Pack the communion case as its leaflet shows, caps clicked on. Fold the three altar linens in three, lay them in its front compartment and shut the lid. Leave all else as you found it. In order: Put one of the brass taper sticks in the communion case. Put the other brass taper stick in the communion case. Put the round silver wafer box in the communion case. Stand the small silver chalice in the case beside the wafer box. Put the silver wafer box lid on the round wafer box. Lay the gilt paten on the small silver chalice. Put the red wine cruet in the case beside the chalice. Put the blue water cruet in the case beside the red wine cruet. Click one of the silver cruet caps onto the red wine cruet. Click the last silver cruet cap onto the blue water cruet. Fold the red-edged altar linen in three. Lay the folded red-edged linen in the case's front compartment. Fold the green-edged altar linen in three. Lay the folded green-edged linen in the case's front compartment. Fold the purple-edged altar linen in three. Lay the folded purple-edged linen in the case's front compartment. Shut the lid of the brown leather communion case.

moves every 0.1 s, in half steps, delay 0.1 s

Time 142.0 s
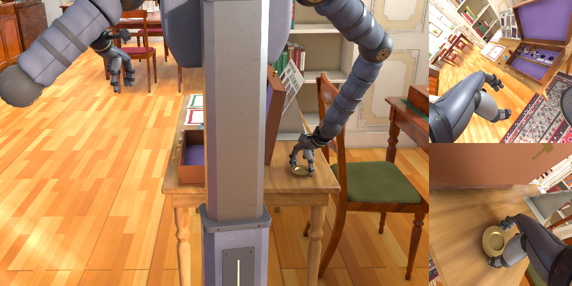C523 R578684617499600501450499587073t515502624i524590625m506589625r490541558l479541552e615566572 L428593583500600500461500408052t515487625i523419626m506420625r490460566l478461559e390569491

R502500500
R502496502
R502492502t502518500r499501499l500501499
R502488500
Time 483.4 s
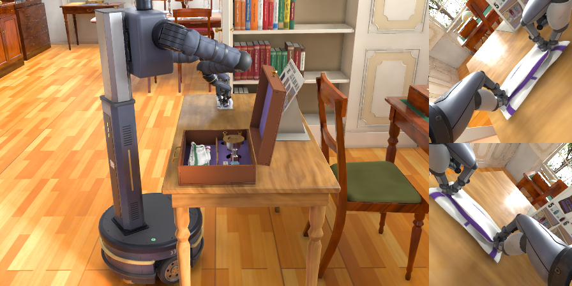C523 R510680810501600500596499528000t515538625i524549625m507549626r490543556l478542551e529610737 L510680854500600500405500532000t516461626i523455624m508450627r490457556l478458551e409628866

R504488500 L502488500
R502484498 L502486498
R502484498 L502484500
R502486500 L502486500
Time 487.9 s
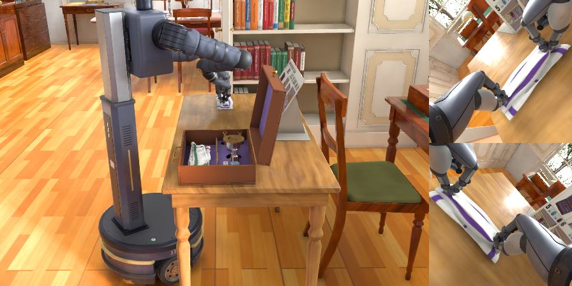C523 R510678810501600500596499528000t515538625i524549625m507548626r490543556l478542551e529609737 L511678853500600500405500532000t516461626i523455624m508450627r490457556l478458551e409628866

R504510500 L502508500
R500508500 L500506500
R498504500 L500506500
R500502500 L500504500
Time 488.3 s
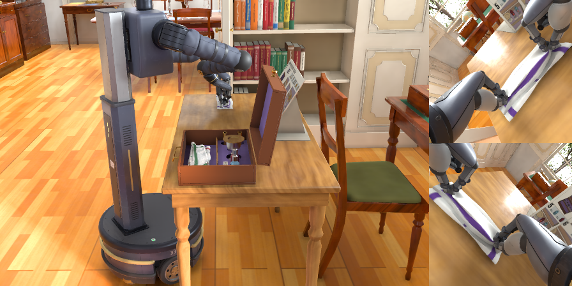C523 R511680810500600500596499528000t515538625i524549625m507548626r490543556l478542551e529610737 L511680854500600500405500532000t516461626i523455624m508450627r490457556l478458551e410628866

L500502500
R500502500 L500502500
hold
R500500500
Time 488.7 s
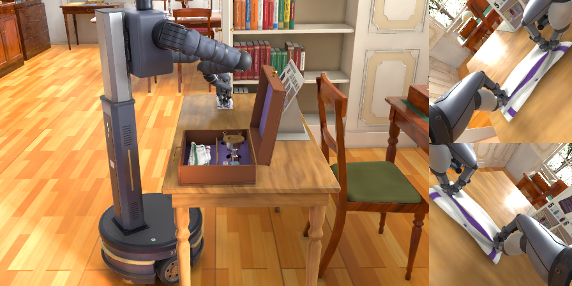C523 R511680810501600500596499528000t515538625i524549625m507548626r490543556l478542551e529611737 L511680854500600500405500532000t516461626i523455624m508450627r490457556l478458551e410628865

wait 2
Rt501512496i499498499m499496497r499500501l500500501 Lt500487495i499500500m498506496r500500501
Rt500499498i501510501m500509499r500499502l500500503 Lt500501499i502489503m499493499r500502503l501502502
Rt500484499i502523501m500523500r500498505l501498506 Lt499517499i502476502m500480499r500502505l500501504
Rt499478499i501524500m500526500r500498508l501498507 Lt500522500i501476501m500476500r500502508l500502505
Ri499516499m499519500l500499503 Lt500519500i499483500m499481500
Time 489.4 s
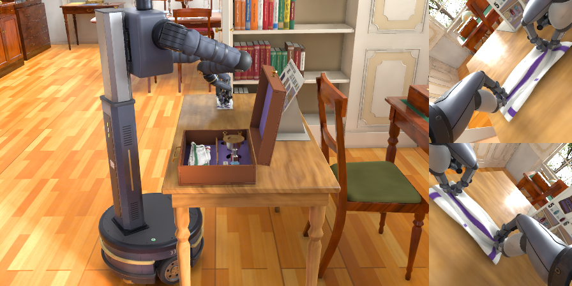C523 R511680810501600500596499528018t515530624i525564626m507564626r490541560l479540555e529610737 L511680854500600500405500532017t515469625i525438627m507436626r490459560l478460554e410628865

Rt500491500i499509499r500499505l500500502 Li499489499m499491499r500500504l500500502
Rr500500502l500500501 Lr500500502l500500502
Rr500500501 Ll501501502
Ll501501502
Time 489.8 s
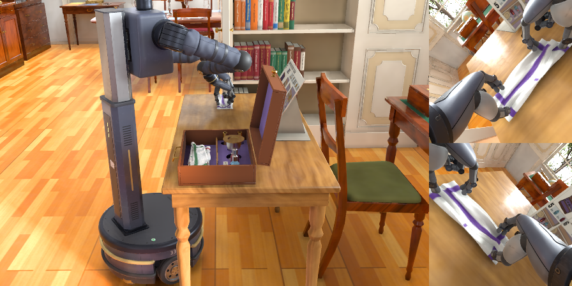C523 R511680810501600500596499528045t515516624i524577625m506577625r490540566l478540558e529610737 L511680854500600500405500532045t515483625i524424625m506423625r490460566l478461558e410628865

Rl501499501
hold
R498500500
L498498500
R498498500
R498498500 L498498500
R498498500 L496498498
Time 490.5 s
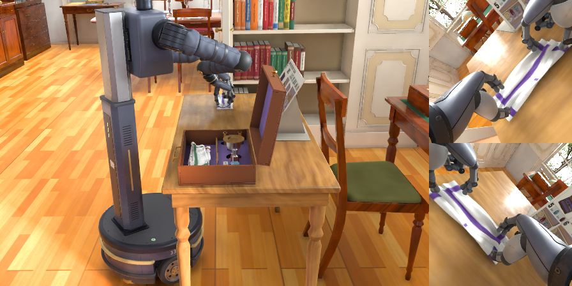C523 R510680810501600500596499528045t515516624i524577625m506577625r490540566l479539559e529611737 L511680854500600500405500532045t515483625i524423625m506423625r490460566l479461559e410628866

R498496500 L496496498
R496492500 L498494500
R498488500 L498488500
R498484500 L496482500
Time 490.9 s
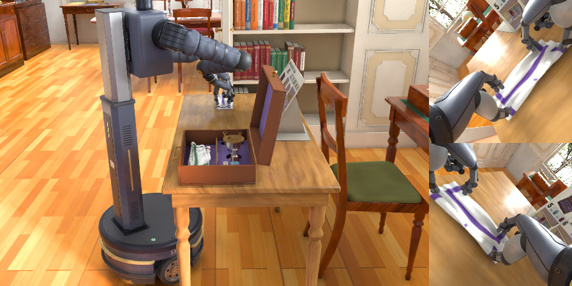C523 R510679810501600500596499528045t515516624i524577625m506577625r490540566l479539559e529610737 L510679853500600500405500532045t515483625i524423625m506423625r490460566l479461559e409628866

R500482498500496500500 L498480500500504500500
R500486498498488500500 L500484500500512500500
R500492500498480500500 L500490500500518500500
R500494502500476500500e514480488 L500494498500524500500
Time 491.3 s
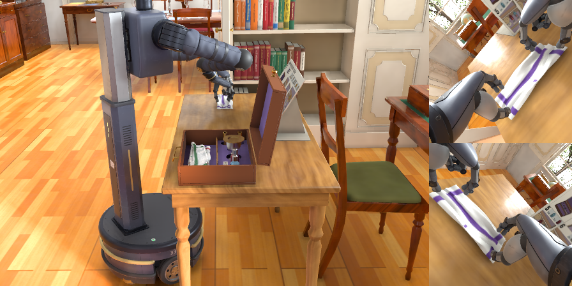C523 R510676810501600500594499534045t515516624i524577625m506577625r490540566l479539559e530608736 L510675854500600500407500537045t515483625i524423625m506423625r490460566l479461559e409626867

R502492502500474500500 L502494498500526500500
R500492500500474500500 L502492498500526500500
R500494502500474500500 L500494498500526500500
R502496502500474502500 L500494498500524500500
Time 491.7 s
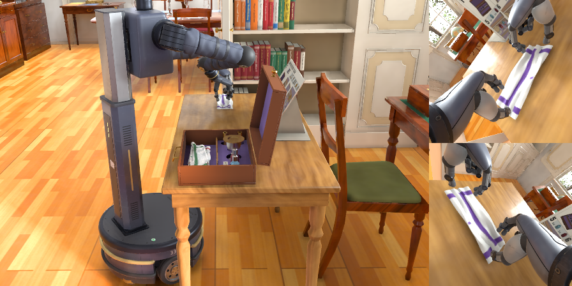C523 R510674810501600500586499552045t515516624i524577625m506577625r490540566l479539559e533604733 L510674853500600500416500554045t515483625i524423625m506423625r490460566l479461559e413625868

R502496502500474502500 L502496498498524500500
R502496502500474500500e512478484 L502498498498526500500
R502496502502474500500 L502496498500526500500
R500498502502472500500 L500498498500526500500
